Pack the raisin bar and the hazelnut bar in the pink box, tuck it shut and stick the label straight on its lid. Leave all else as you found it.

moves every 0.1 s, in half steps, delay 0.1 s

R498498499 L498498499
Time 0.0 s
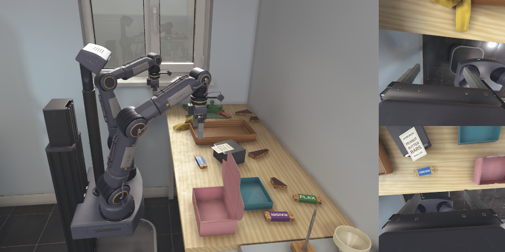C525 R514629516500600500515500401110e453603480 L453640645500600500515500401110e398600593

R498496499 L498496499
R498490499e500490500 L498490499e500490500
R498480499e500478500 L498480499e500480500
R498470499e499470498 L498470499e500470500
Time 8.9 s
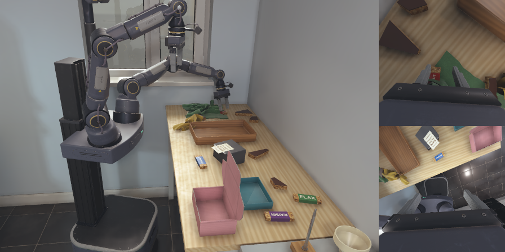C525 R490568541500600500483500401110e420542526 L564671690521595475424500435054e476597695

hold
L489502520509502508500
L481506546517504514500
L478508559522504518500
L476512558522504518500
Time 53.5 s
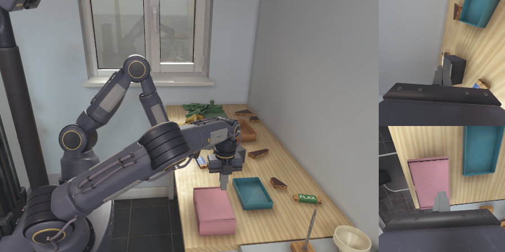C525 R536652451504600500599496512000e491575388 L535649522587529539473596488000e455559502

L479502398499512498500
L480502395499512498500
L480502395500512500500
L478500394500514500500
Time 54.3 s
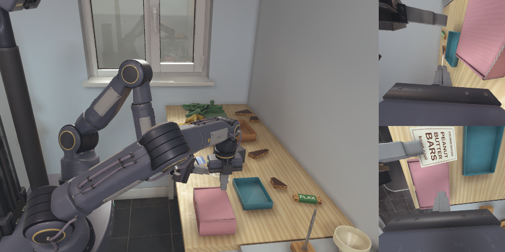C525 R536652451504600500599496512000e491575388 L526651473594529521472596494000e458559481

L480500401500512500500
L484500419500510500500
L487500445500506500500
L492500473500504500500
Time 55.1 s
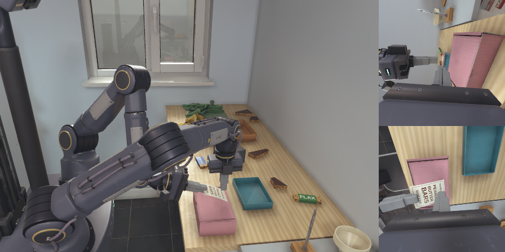C525 R536652451504600500599496512000e491575388 L521651449595529511471596497000e458561467

hold
hold
L496500501
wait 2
L498498501
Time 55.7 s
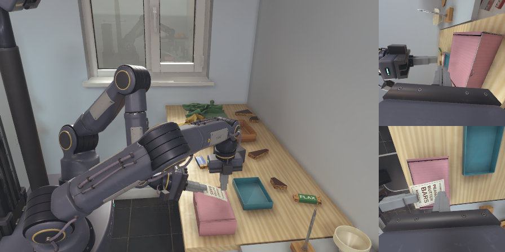C525 R536652451504600500599496512000e491575388 L521652449595529511471596497000e458561467

hold
R498500501 L498500501
R500506500501502502500 L498510501
R499516498 L498522499
R499532498 L498538499500502500500e531534491
R498542501 L498546499
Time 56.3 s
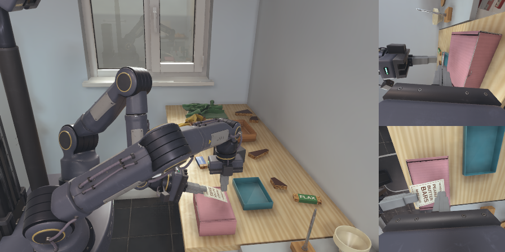C525 R537653451503600500599497511000e491576388 L521654449595529511471596497000e460563466

R498546501 L498538501
R498542499 L498522501
R498532501 L496510501
R498524501
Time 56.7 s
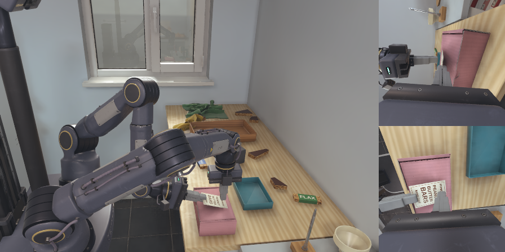C525 R537662451503600500599497511000e494579389 L521662449595529510471596497000e465570464

R496518501
R496514501
hold
R498508501 L498498499500500500514
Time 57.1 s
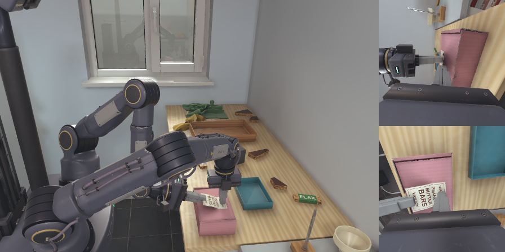C525 R537667451503600500599497511000e494581389 L521663449595529510471596497000e466570463

hold
hold
hold
hold
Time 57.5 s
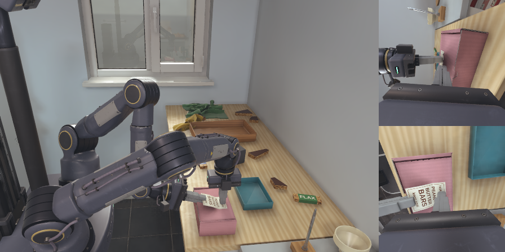C525 R537667451503600500599497511000e494581389 L521663449595529511471596497006e465570463

hold
L496498501
L484494501
R498506501 L468490497
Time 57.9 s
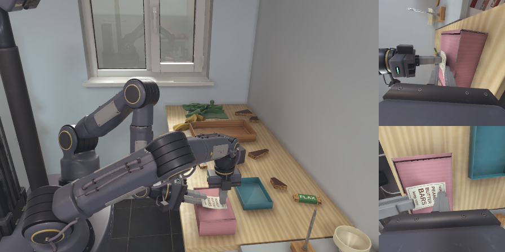C525 R537667451503600500599497511000e494581389 L521663449595529510471596497014e465570463

R498496501 L455488495
R494484500500500500520 L448488495
R477470499 L463490497
R455468497e485472479
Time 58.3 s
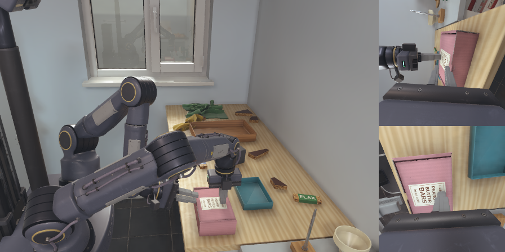C525 R537666451503600500599497511000e494580389 L512661448595529510471596497014e463568461

R446486494
R450508492
R467522495 L498500501
R487526500
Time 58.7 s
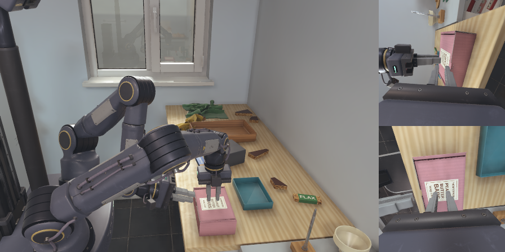C525 R527663449503600500599497511020e491575385 L511660448595529510471596497014e462567460

R498524501 L498500501
R498518501
R498510499
hold
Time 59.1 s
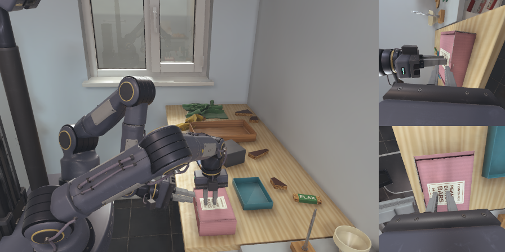C525 R525667449504600500599496511020e492576386 L510660448595529510471596497014e462567460

hold
R498490499 L474486497500500500536e490490503
R496466495500500500530 L450472494e479478500
R495438485 L444466494
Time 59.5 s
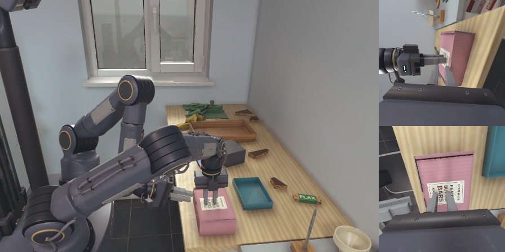C525 R525667449503600500599497511020e491576385 L509659448595529511471596497014e462567460

R493426471 L454472493
R493424462 L474484496
R493430462
R496446472
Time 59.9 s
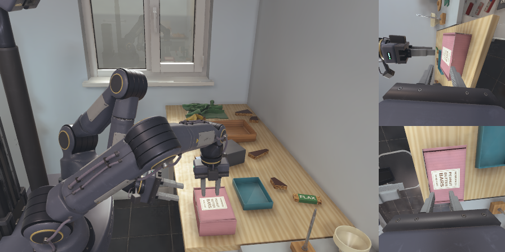C525 R524650443504600501599496511042e486568379 L499654446595529510471596497049e457562459

R497464482
R497480490
hold
hold
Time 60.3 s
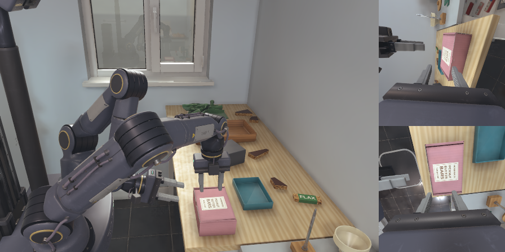C525 R524644439504600501599496511050e482564375 L499654447595529510471596497050e457562459

hold
hold
hold
hold
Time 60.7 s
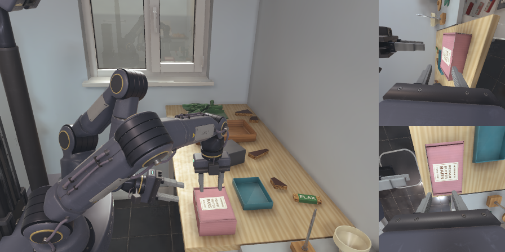C525 R524644439503600500599496511050e482564375 L499654447595529510471596497050e457562459

hold
hold
hold
hold
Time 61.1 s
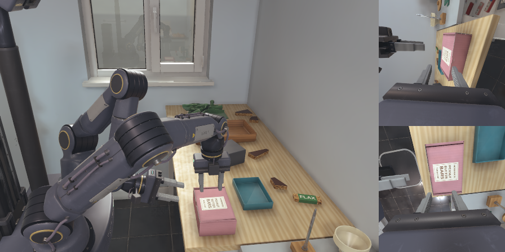C525 R524644439503600500599496511050e482564375 L499654447595529510471596497050e457562459

done
